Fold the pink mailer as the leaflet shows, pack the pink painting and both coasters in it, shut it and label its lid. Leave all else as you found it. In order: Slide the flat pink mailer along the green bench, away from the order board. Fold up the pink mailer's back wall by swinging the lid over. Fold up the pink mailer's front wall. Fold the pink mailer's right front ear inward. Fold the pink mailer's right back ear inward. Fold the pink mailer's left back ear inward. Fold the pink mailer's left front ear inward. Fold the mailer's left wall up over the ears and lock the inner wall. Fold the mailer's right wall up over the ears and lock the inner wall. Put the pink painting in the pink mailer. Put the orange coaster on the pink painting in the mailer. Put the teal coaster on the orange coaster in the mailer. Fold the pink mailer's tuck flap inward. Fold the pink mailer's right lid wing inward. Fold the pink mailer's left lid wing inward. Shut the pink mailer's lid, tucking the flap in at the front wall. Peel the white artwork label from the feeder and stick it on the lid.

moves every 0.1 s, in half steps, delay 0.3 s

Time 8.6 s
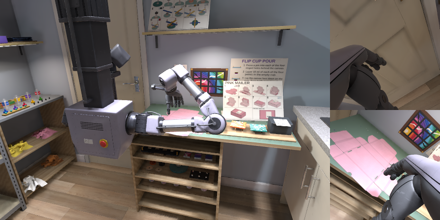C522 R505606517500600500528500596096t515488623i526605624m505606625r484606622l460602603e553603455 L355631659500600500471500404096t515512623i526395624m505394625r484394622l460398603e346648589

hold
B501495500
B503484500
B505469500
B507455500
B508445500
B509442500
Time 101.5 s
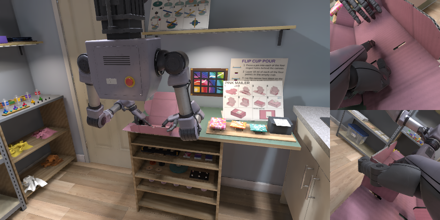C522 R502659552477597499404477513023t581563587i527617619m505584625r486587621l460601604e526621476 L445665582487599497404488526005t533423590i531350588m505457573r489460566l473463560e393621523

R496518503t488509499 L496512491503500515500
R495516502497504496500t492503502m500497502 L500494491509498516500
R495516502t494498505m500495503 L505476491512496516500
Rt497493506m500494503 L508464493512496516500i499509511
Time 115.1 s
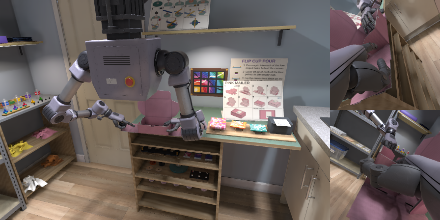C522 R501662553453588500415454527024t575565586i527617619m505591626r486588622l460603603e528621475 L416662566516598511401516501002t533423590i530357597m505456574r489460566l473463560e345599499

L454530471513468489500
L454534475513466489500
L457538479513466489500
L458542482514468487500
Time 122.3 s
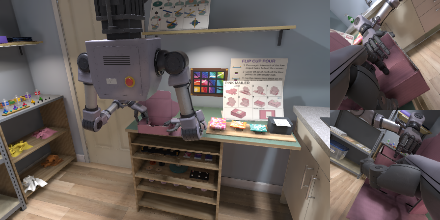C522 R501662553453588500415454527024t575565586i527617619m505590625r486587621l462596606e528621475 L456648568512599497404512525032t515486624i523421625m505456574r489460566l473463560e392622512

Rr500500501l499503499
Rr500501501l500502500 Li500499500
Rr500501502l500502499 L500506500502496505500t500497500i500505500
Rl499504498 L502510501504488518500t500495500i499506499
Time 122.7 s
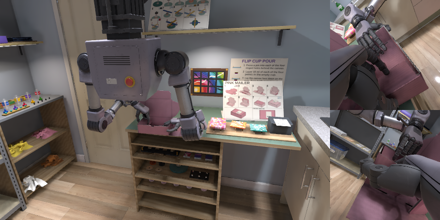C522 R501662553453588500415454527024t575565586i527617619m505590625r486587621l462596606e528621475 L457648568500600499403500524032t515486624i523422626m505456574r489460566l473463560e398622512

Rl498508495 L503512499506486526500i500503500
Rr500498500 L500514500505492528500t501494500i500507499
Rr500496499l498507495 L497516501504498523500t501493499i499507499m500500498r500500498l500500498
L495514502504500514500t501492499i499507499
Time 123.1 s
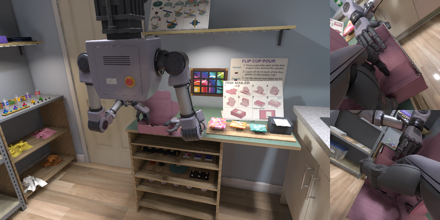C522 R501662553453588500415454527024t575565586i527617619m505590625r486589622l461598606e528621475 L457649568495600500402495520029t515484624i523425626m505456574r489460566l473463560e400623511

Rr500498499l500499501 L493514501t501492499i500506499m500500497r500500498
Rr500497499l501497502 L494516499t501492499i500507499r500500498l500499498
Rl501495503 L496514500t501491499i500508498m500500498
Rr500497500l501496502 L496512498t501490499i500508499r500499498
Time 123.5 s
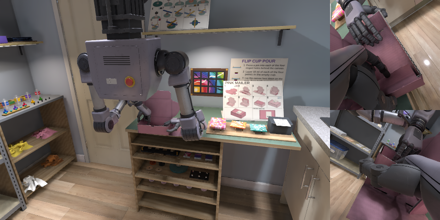C522 R501662553453588500415454527024t575565586i527617619m505590625r486588622l460604602e528621475 L456652569479598503404479516022t515480624i523430625m505456573r489460565l473463558e408623508

Lt501489498i499508498m500500498l500500499
Rr500498501l500501499 L496508498t501488498i499509498
Lt501486497i499509497r500500499l500500499
Rr500500501 Lt501486497i499510497m500500499
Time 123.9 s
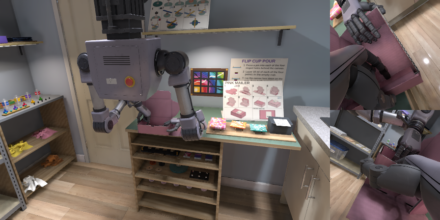C522 R501662553453588500415454527024t575565586i527617619m505590625r486587621l461599605e528621475 L455653569478597504404478516016t515477624i522434625m505456570r489460562l473462556e407623507

Rr500501501l501497502 L499506497t502485497i499511497m500500499r500500499l500500499
Rl501496502 Lt502484497i499512497m500500499r500500499
Rl501496502 Lt502483496i499513496m500500499r500500499l500499499
Rr500499500 L499506497t502481495i499515494m500500499r500499499
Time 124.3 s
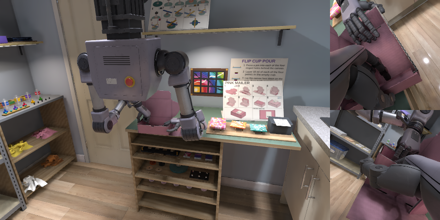C522 R501662553452588500415454527024t575565586i527617619m505590625r486587621l461600604e528621475 L454654569478597504404477516013t514474623i522437624m505456569r489459561l473462555e407623507

Rr500498500l500499501 Lt503480495i499515494m500500499r500499499l500499499
Rl500501500 Lt503479494i499516494m500500499
L499506497t503478494i499516494m500500499r500500499l500500499
Lt503477493i499517493m500500499
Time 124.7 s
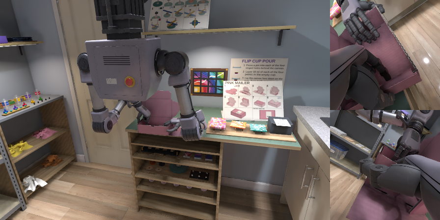C522 R501662553452588500415454527024t575565586i527617619m505590625r486588622l462596606e528621475 L454654569478597504404477516011t514473623i522438625m505456567r488459560l473461554e406623507

Lt503476493i499518493m500500499r500500499l500500499
L501506498t503476492i498519492m500499499r500500499
Lt503475492i498519492m500499499
L504504497498502499500t503474491m500500499r500499499
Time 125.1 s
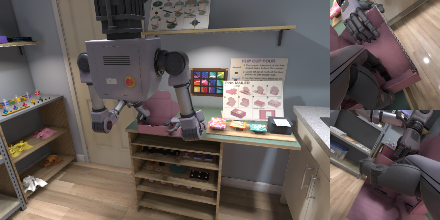C522 R501662553452588500415454527024t575565586i527617619m505590625r486588622l461597606e528621475 L454654569478597504404477516009t514472623i522439624m505456566r488458559l472461553e406623507

L504504497t503472490i498520491m500500499l500499499
Lt504471489m500500499r500499499
Lt504470488i499516492m500500499r500500499
Ll500500499
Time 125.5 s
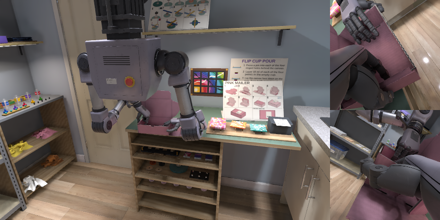C522 R501662553452588500415454527024t575565586i527617619m505590625r486587622l461597606e528621475 L453654569477597504404477516004t514469623i521445623m505455565r488458558l472461553e406623508

Lt504470487m500500499r500500499
L505504496
Lm500500499
L504502497
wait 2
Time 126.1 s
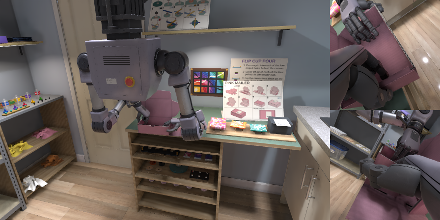C522 R501662553452588500415454527024t575565586i527617619m505589625r486587622l461597606e528621475 L453653569477597504404477516000t513467623i521449622m505455563r488457556l472460551e406623508

hold
L506502497t503476491i499512493
Lt501491498i500505498
L506494497498500495500t500499500i500501500
L504486497497500489500
L496482500496502477500i500501500
L491482500495502468500
Rl498507496 L488486500493500462500
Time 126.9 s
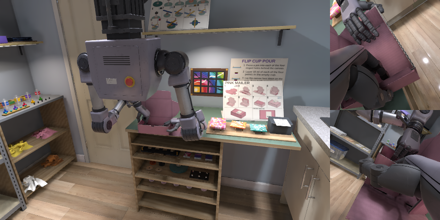C522 R501662553452588500415454527024t575565586i527617619m505590625r486587622l461597606e528621475 L454653569478598503404478516003t513470623i521448623m505455563r488457556l472460551e405623508

Rr500498499 L490490501494500465500t501495499i500502499
Rr500497499l498507496 L493496501496500477500t501495498
Rr500496499l499506497 Lt501495498i500503498
Rr500496500l499505497 L498498499
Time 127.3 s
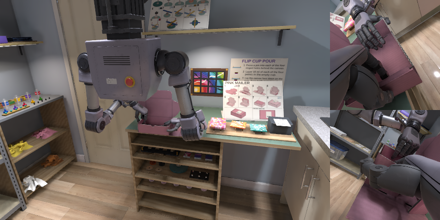C522 R502662553452588500415454527024t575565586i527617619m505590625r486588622l461598605e528621475 L453650569499600500401499517004t513470623i521448623m505455563r488457556l472460551e393622510

Rr500496501l500502499 Lt502498501i500498501m500502511r500503510l501503508
L498498499499500497500t502494500i500502500m500502509r500503508l501502507
Rr500500501 L496500500497500485500t502488498i499509497m500500504r500501503l500501503
Rr500501501 L491500500495500472500t502484495i499511495m500500497r500500497l500500498
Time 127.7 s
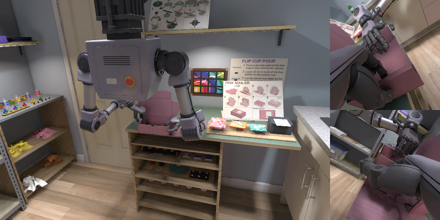C522 R501662553452588500415454527024t575565586i527617619m505590625r486587621l460605601e528621475 L453649569509600498402509517003t513468623i521447623m505455563r488457556l472460551e388621510

Rr500502501 L488502500493500467500l500500498
L490506501493500467500t502484495i499512495m500500497r500500497l500500498
L490508501497500476500i499514494m500500497r500499497l500499498
Rr500498499 L493512501500500488500t502487496m500500497l500499498
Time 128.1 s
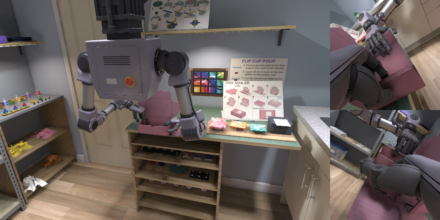C522 R501662553452588500415454527024t575565586i527617619m505590625r486587622l459606601e528621475 L452649569520598496403520516000t514467624i521447624m505456570r489460562l473462556e384620510

Rr500497499 L496518500i499517493m500500497r500499498l500499498
L498524499
L498530499t501491497i499516493m500499498r500499499l500499498
Rr500499500 L499534497t502489497r500499499
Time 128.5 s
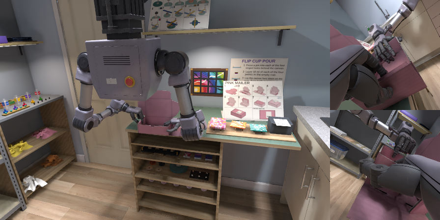C522 R501662553453588500415454527024t575565586i527617619m505590625r486588622l459606601e528621475 L451650569537593494409538516000t515464623i521445625m505457566r488459558l473461553e379619509

L499532497
Rr500499501
L502530496
hold
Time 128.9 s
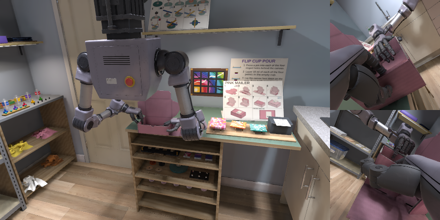C522 R501662553452588500415454527023t574565586i527617619m505590625r486587621l459606601e528621475 L451651570538592494409539516000t515461621i521442625m505456563r488458556l472460551e379619509

Rr500499501
R499514493494502494500t499502500 L505526498500502504500
R500514488494504494500 L509522500500506504500
R501514485493506496500r500499500 L512520502501508503500
R502514483493506496500r500498499l500499501 L512518502501506503500
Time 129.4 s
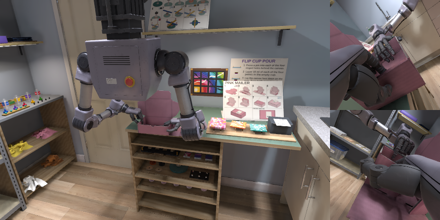C522 R501662553452588500415454527023t574565586i527617619m505590625r486587622l459606601e528621475 L451651570538592493409539516000t516460621i521441626m505456563r488458556l472460551e379619509

Rt499502500l500498501 L510518499501504503500
Rt498503500r500497498
Rt498503500r500496499
Rl500501499
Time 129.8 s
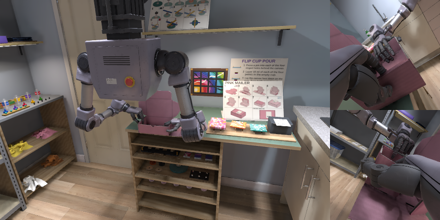C522 R502662552452588502417454531022t574567586i527617619m505591625r486588622l460605601e528621472 L452651571538592492410538520000t516461622i521442625m505456563r488458556l472460551e381620511

Rr500497502 L505516496500500504500t501493498i499513495
Rt499501500 L504508497501500510500t500498499i499505498
L505498498502500517500t500501500i500499500
Rr500501501l500499501 L507496499504502525500
Rl500498501 L511496501508504532500i500499500
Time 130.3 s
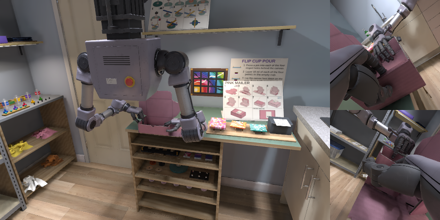C522 R502662552452588502417454531021t574569587i527617619m505591626r486587621l460605601e528621471 L452650571536593492409537521000t515461622i521442625m505456563r488458556l472460551e382620512

L512498502510506535500t500499500i500499500
R498512492r500499501 L514500503510506535500t500501499i501497500
R496504491r500498501l500499501 L512502502508504532500t499507500i501492500m500501503r500501503l500501502
R497492489r500496500 L513504500505502528500t499513500i501489500m500500506r500501505l500501504
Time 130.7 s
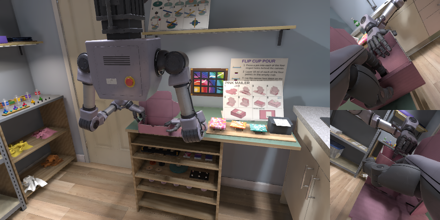C522 R502662551453588502417454531021t573569587i527617619m505591626r486588622l460604602e528621471 L453650571518598496405518524001t516465623i521441625m505456563r488458556l472460551e385621514

R499476490r500498499 L514506499505502521500t499519501i501488500m500500506r500501505l500501504
R501460494r500500499 L514508499503502515500i501489500m500500506r500501506l500501505
R500448496m500499500 L511510497502502508500t500512501i501489500m500500505r500501505l500501504
R502454496500500500500r500501500 L508510498t500507500i501491500m500500504l500501504
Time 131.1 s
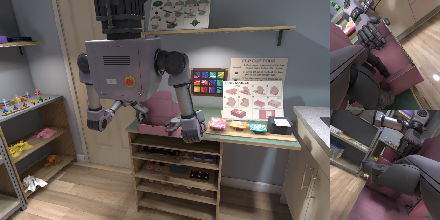C522 R502661550454589500416456532017t573569587i527617619m505585626r486586622l460603603e528621470 L455650571497600501404497527016t515475623i522431625m505456567r488459560l473461554e397622515

R502476496 Lt500504500
Li500497500r500500501
Lm500500501
R500500500 L500500500
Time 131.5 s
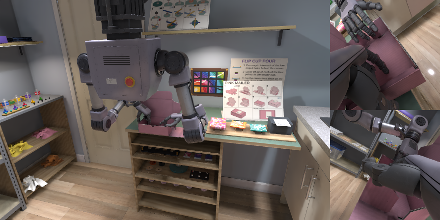C522 R502651549454589500416457532016t573569587i527617619m505584626r486587622l460602603e530620468 L457652571492600502404492528037t515490624i524418625m505456573r489460565l473463559e403622514

R502496501 L502502501
R501490503 L504506500
R502474501 L505510498
R502454496 L505514498
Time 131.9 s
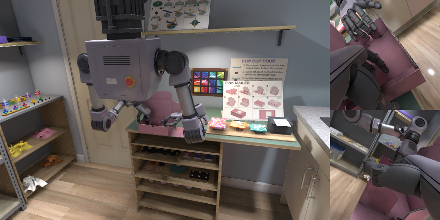C522 R502651549454589500416456532016t573570587i527617619m505584626r486587622l460602603e531620468 L457652571492600502404492528039t515491624i524417625m505456574r489460566l473463560e403622514

R502458496 L505518498
L505520498502500501500
L503520499
L500520500
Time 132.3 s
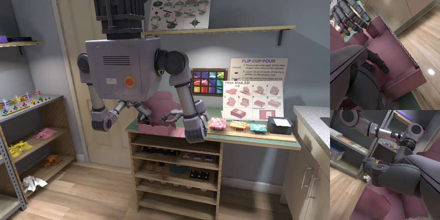C522 R502644549454589500416457532016t573569587i527617619m505584626r486587622l460602603e532620468 L458654571492600502404492528039t515491624i524417625m505456574r489460566l473463560e404623513

L500514500
hold
Li500498501
L497512501
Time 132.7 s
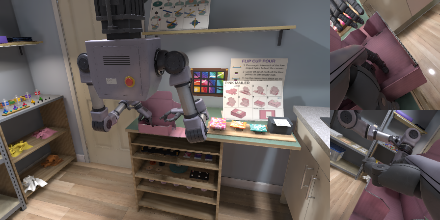C522 R502643549454589500416456532016t573569587i527617619m505584626r486587622l460602603e533619468 L459657571492600502404492528039t515491624i524418625m505456574r489460566l473463560e405623512

Li500497501
hold
R502498501 Li500496501
R504498502
hold
Li500495501
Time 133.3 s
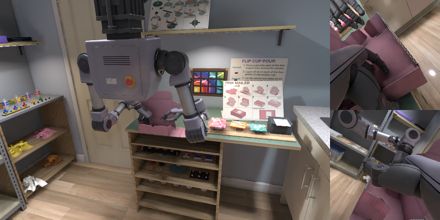C522 R502643549454589500416456532016t573570587i527617619m505584626r486587622l460602603e533619468 L459657571493600502404493528039t515491624i524418625m505456574r489460566l473463560e404623512

R500500500
hold
Rt488507502i501506496m500490499r501490500l501496503 Li500494500
Rt484511500i501505497m500494502r501491501l502489505
Rt486509499i501505496m500487497r501487498l502489505
Rt490505500i501506496m500487496r501487498l502489504 Li500494500
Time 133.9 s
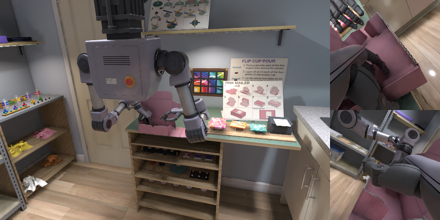C522 R503643549454589500416456532016t573569587i527617619m505584626r486587622l460602603e533619468 L459657571493600502404493529039t515491624i524418626m505456574r489460566l473463560e404623512

Rt493501501i501507495m500487496r501487497l502489503 Li500493500
Rt494500501i501508494m500488495r501488496l502489503
Rt495500501i501506495m500488494r501488495l502488502
Rt495500501i501506495m500489494r501488495l502488501
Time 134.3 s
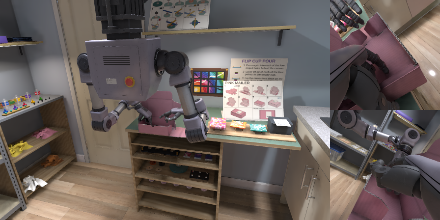C522 R503643549454589500416456532002t556579587i528624614m505569623r487571620l463590608e533619468 L459657571493600502404493529039t515491624i524418626m505456574r489460566l473463560e404623512

Rt495500501i501506494m500489493r501489494l502488501
Rt495500501i501505495m500490493r501489494l502488500 Li501493500
Rt495499501i501505495m500490492r501490493l502488499 Li501492500
Rt495499501i501506493m500491492r501491493l502488498
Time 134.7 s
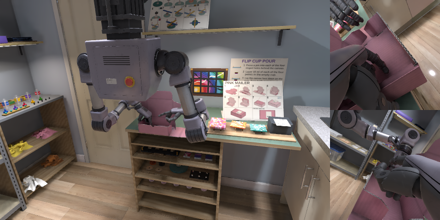C522 R503643549454589500416456532000t549579589i529633607m505554617r488555615l466575611e533619468 L459657571493600502404493529039t515491624i524418626m505456574r489460566l473463560e404623512

Rt495499501m500492491r501491492l502489498
R512502500502500496500t495500500m500492491r501492492l502489497
R543510505502498488500t495500500m500493491r501492491l502489496
R573520508502494480500t495500500m500494490r500493491l502489496
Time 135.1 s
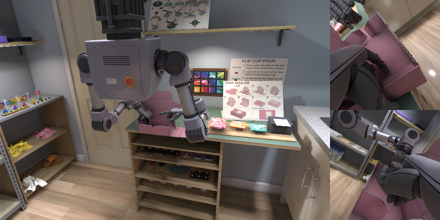C522 R503643549454589500416456532000t542579590i530641600m505541607r489542606l469559611e533619468 L459657571493600502404493529039t515491624i524417625m505456574r489460566l473463560e404623512

R587524508502492476500t496500500m500496492r500494491l502490495
R587524508502492476500m500498494r500494490l502490494
R585524507504492477500t499500501m500500495r500496491l501492495
R585524507504492477500t500500502m500501496r500498493l501494495
